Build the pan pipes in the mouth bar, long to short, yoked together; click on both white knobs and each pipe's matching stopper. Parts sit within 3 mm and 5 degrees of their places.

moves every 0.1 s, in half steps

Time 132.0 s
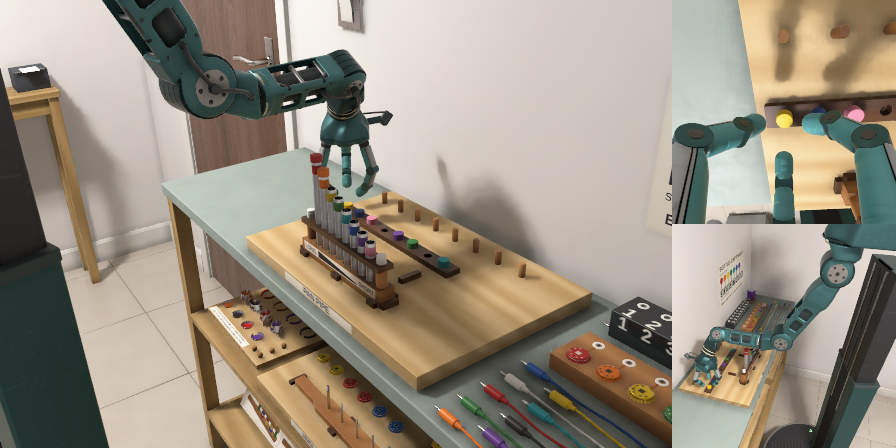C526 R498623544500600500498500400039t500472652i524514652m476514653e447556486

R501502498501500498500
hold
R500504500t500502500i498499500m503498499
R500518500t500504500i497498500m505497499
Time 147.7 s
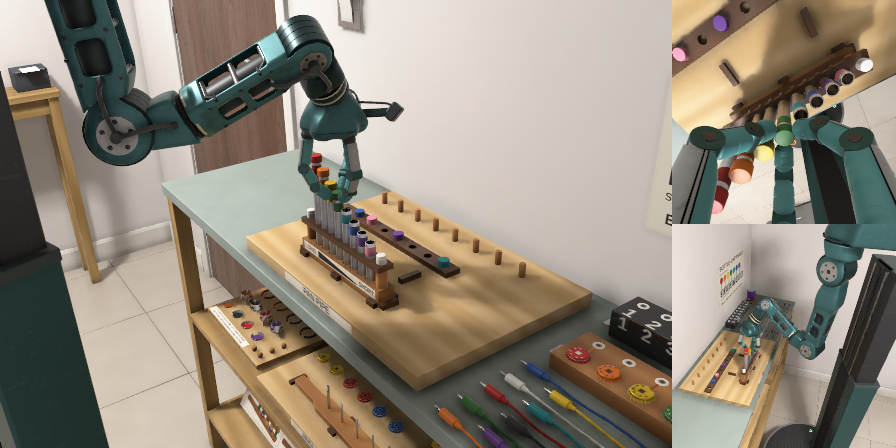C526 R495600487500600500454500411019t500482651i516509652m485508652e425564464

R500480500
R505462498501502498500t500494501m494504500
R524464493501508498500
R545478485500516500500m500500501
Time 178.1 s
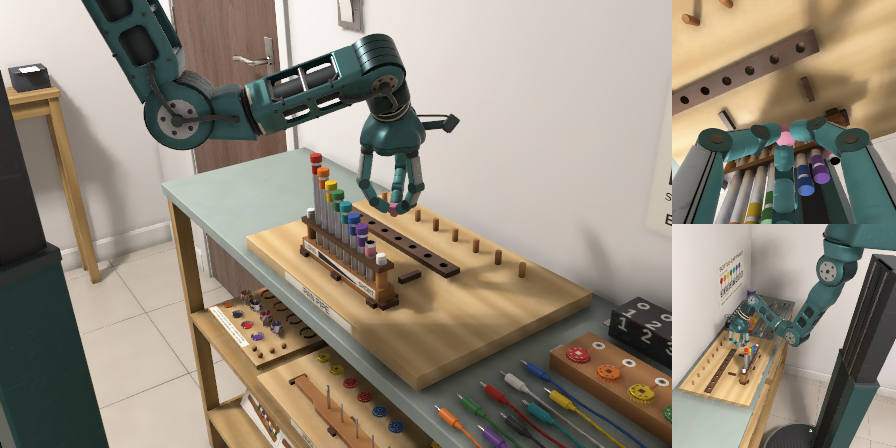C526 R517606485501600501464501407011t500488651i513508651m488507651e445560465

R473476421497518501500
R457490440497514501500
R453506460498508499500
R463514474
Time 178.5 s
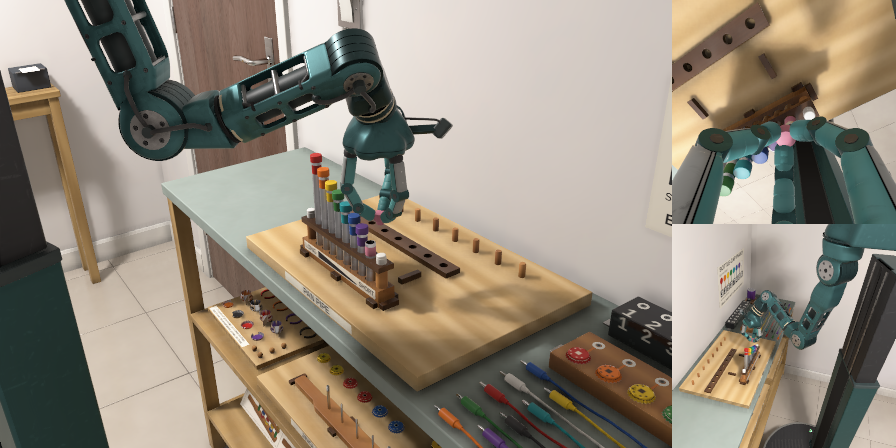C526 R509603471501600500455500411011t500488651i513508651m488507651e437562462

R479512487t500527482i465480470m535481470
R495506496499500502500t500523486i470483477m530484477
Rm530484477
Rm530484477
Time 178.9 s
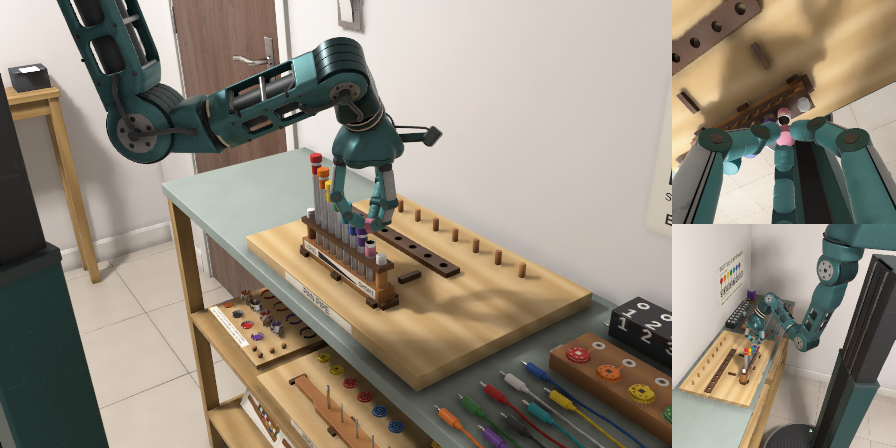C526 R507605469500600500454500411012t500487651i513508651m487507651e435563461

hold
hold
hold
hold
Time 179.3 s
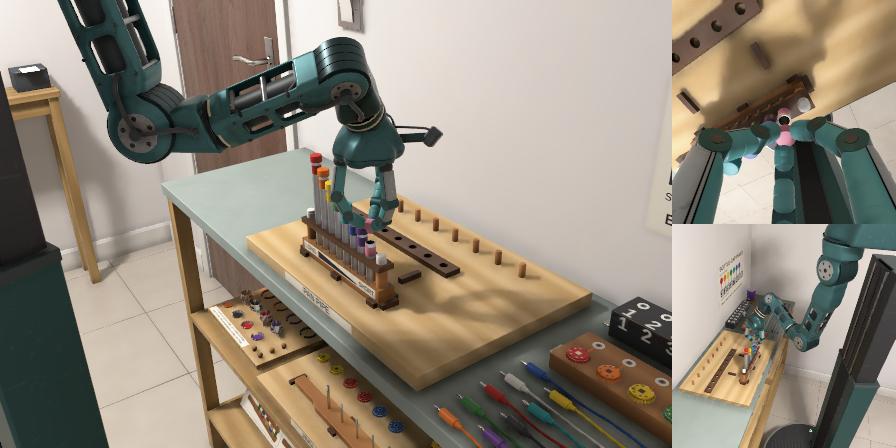C526 R507605469500600500454500411012t500487651i513508651m487507651e435563461

R498500499
hold
hold
hold
R500510500
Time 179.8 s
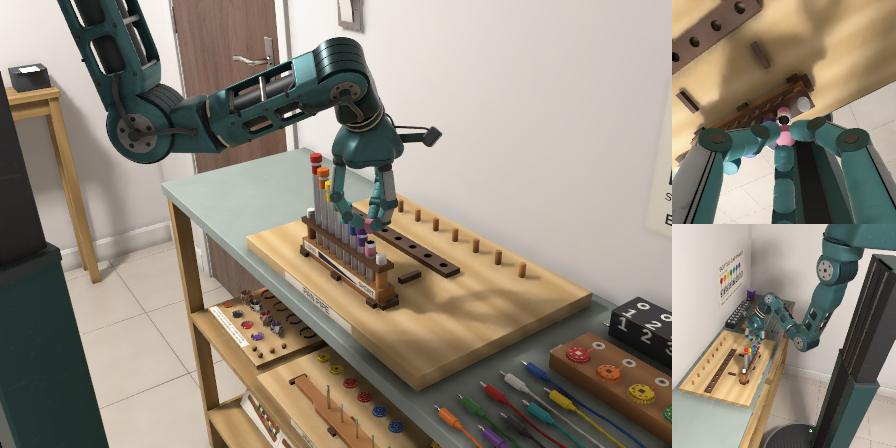C526 R507605469500600500454500411012t500487651i513508651m487507651e435563461

R499520502
R499522502
R499518502m530484477
R502516501m530484477
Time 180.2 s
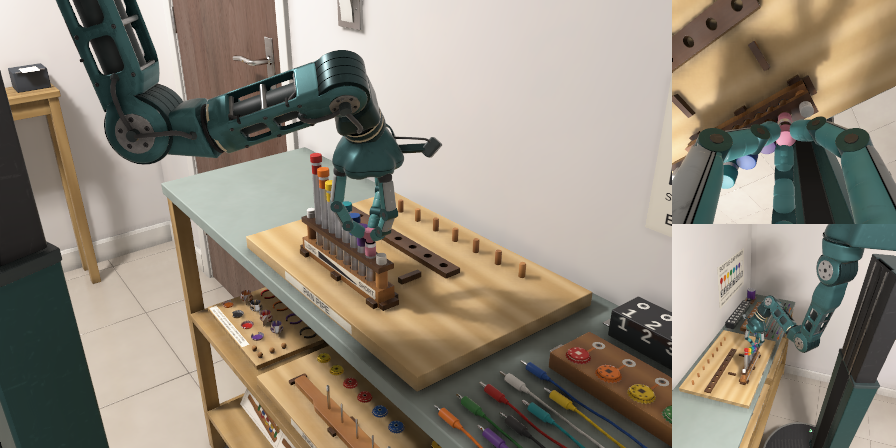C526 R507609470500600500454500411012t500487651i513508651m487507651e434563462

R500516500m530484477
R500510500m530484477
Rm530484477
Rm530484477
Ri469482476m530484477
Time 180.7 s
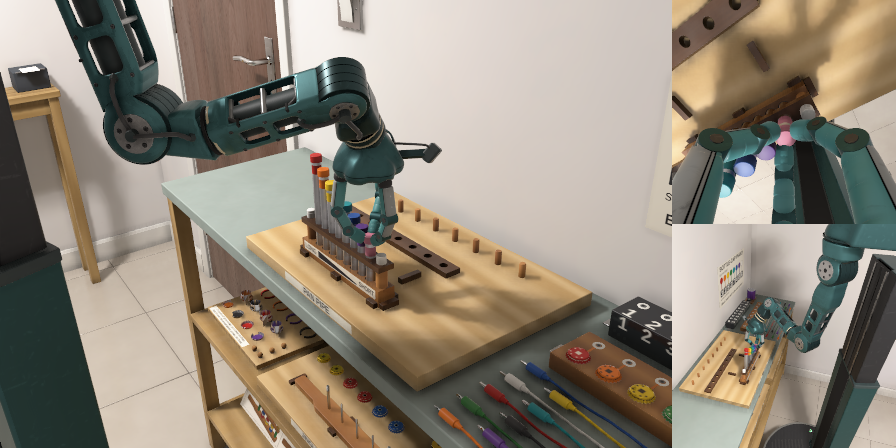C526 R507611470500600500454500411012t500487651i513508651m487507651e434563462

Rm530484477
R500508500m530484477
R500514500m530484477
R498520499t500525485i468481474m532483475
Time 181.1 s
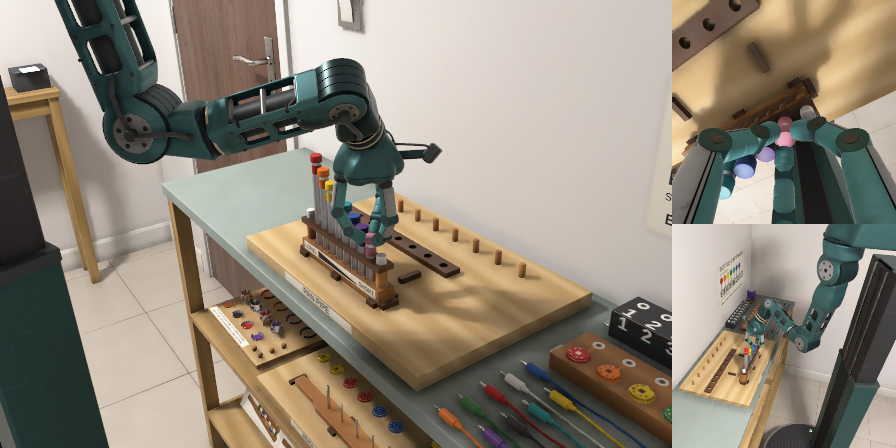C526 R507611470501600500454500411012t500487651i513508651m487507651e434563462

R498526499t500528482i465480469m535481470
R498526499t500531478i462478466m538478465
R498522499t500533476i461478463m539478463
R498506499
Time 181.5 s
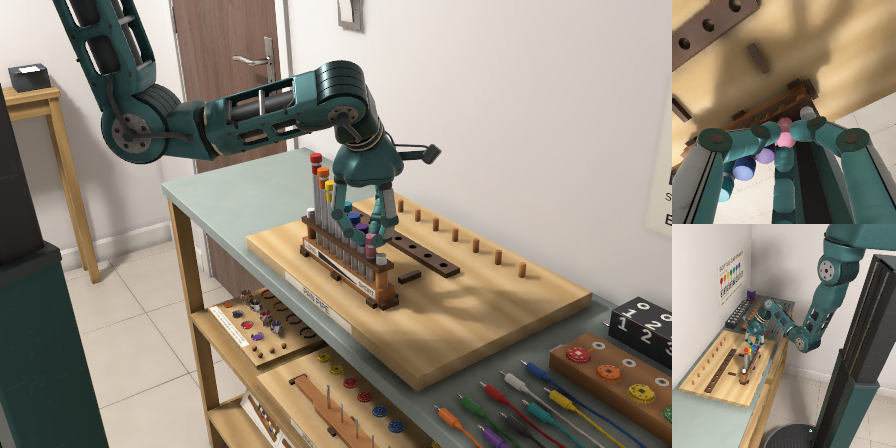C526 R507611470501600500454500411011t500488651i513508651m488507651e434563462

R498492499
R500490500
R500490500t500531478i463479466m537479466
Rt500526483i468482474m532482474
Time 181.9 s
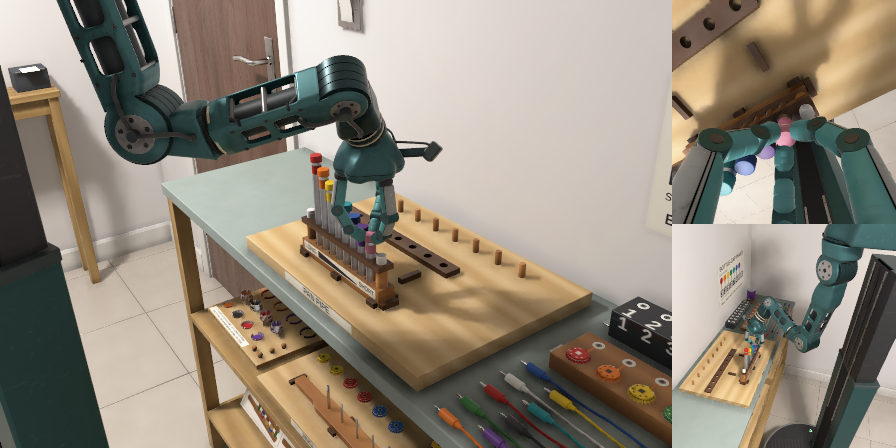C526 R507610469500600500454500411011t500488651i513508651m488507651e434563462

Rt500524485i470483477m529483477
hold
hold
R502506501t500513493i484490490m516491490
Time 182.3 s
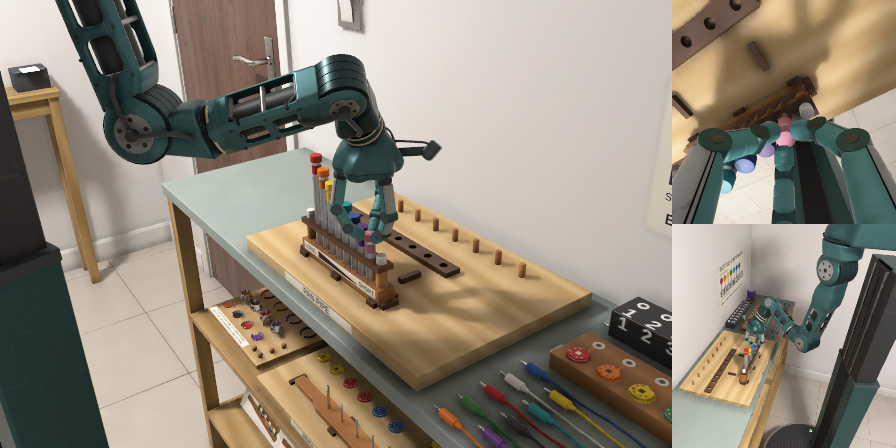C526 R507610469500600500454500411012t500487651i513508651m488507651e434563462

R500510500t500500499i499500500m501500500
Rt500499500i501500500m499500500
Rt500499500i501501500m499500500
R500502500t500499500i501501500m499501500
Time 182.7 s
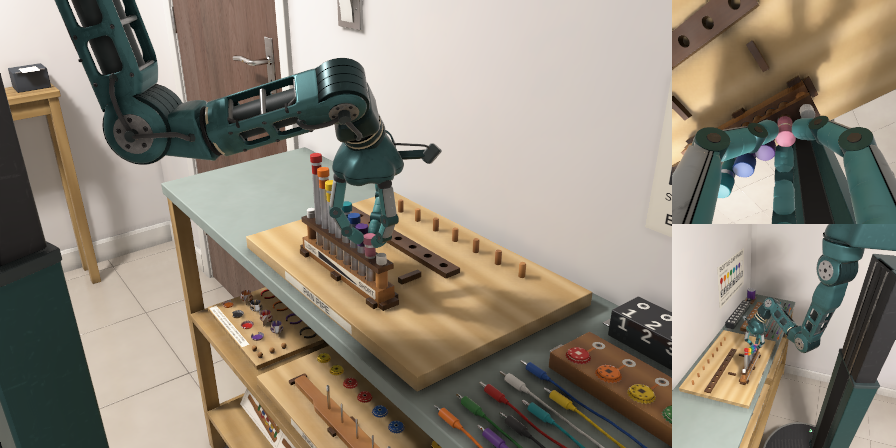C526 R506611469500600500454500411017t500485652i516509652m485508652e434563462

Rt500498499i502501499m499501499
Rt500489500i508505500m492505500
R500494500t500483500i513508500m487507500
R501468498500502500500t500481501i516509501m484509501
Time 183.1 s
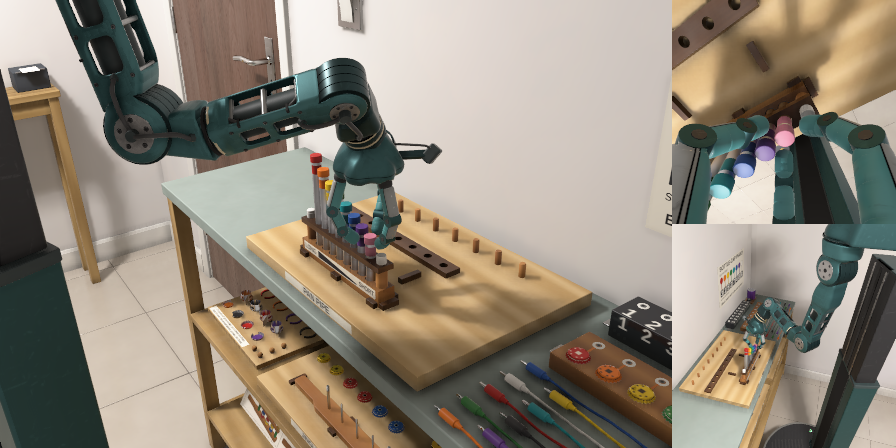C526 R507610469500600500454500411039t500472652i524514652m477513652e434563462

R506440491500504500500t500487501m488507501
R521420474500510500500t500493501
R536414458500516500500
R547420448500520500500m498501500
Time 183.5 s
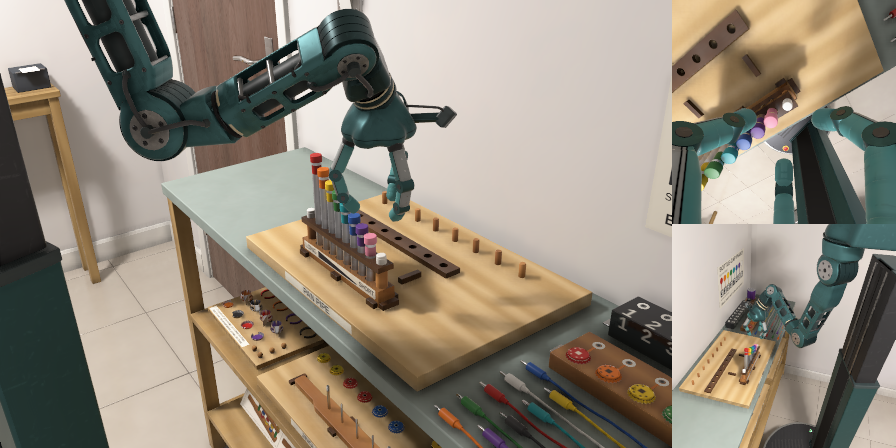C526 R512594463501600500447500415059t500462653i533519652m468519652e440561460

R547432446500520500500
R537456455499514502500
R526476467499508502500
R513492484
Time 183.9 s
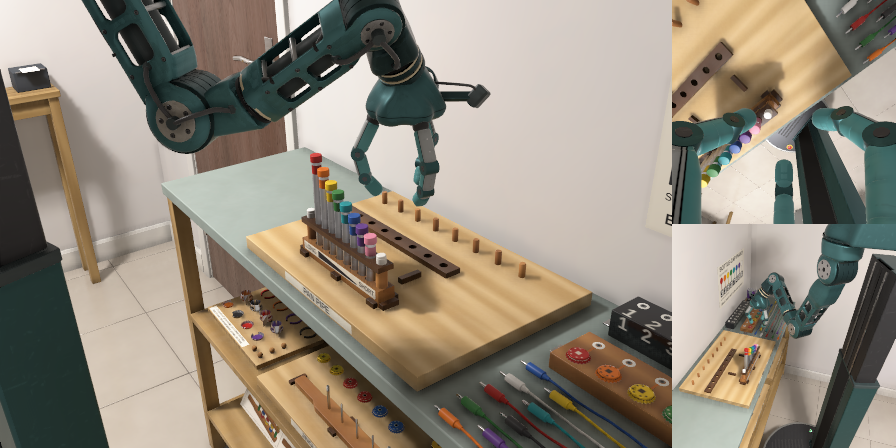C526 R519586455500600500439500420060t500462653i533519652m467519652e450558455

hold
R500500500
hold
hold
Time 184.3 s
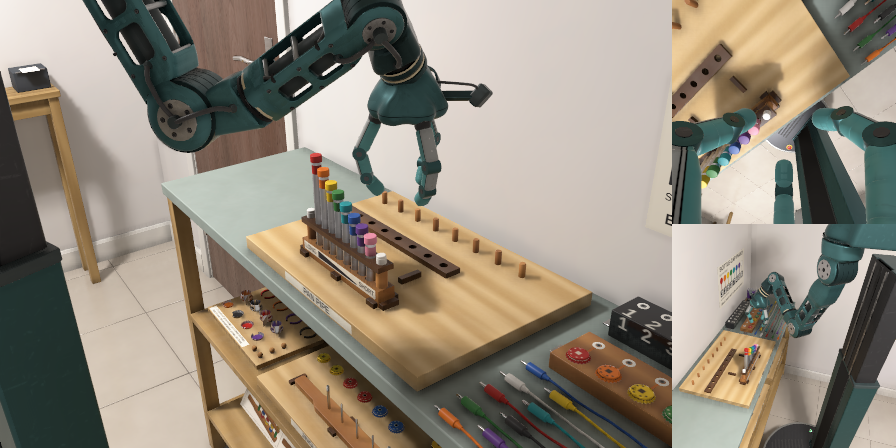C526 R519586455500600500439500420060t500462653i533519652m467519652e451557455

hold
hold
hold
hold
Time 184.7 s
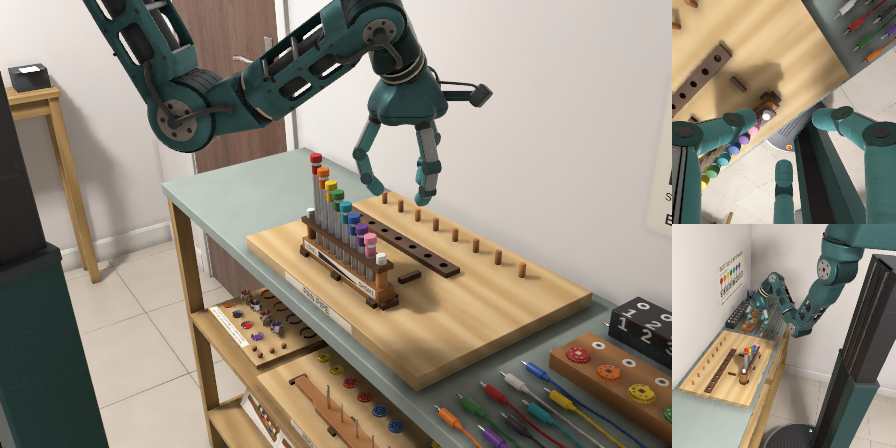C526 R519586454500600500439500420060t500462653i533519652m467519652e451557455

hold
hold
hold
hold
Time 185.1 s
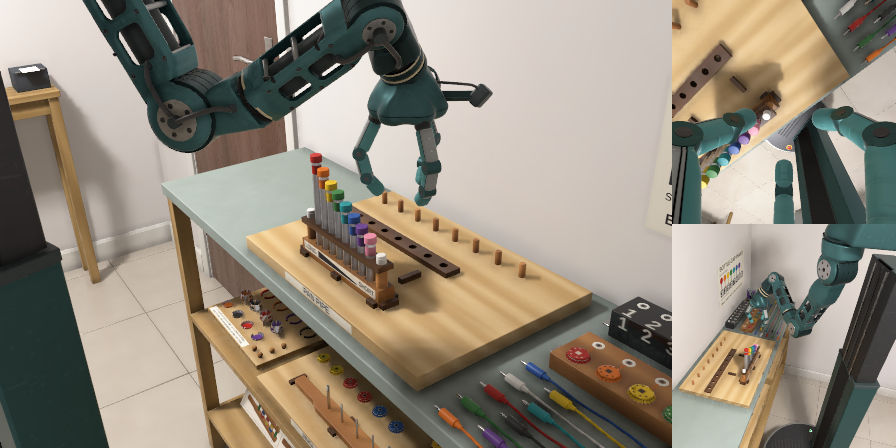C526 R519586454500600500439500420060t500462653i533519652m467519652e451557455

done
